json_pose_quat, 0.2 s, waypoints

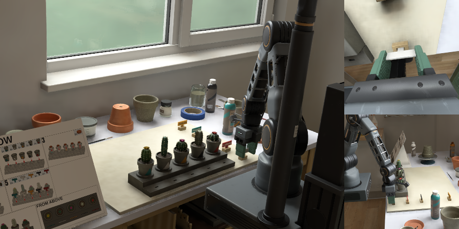R 340 -176 47, 3 1 -100, 1 -100 -1, 51. Base. Camera -789 1238 846, 69 -63 -35, -65 -75 7
{"arm": {"position": [0.340, -0.176, 0.047], "rotation": [0.003, -1.000, -0.006, -0.015], "gripper": 0.051}, "base": [0.000, 0.000, 0.000]}

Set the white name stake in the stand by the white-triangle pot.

{"arm": {"position": [0.340, -0.176, 0.058], "rotation": [0.003, -1.000, -0.005, -0.015], "gripper": 0.041}}
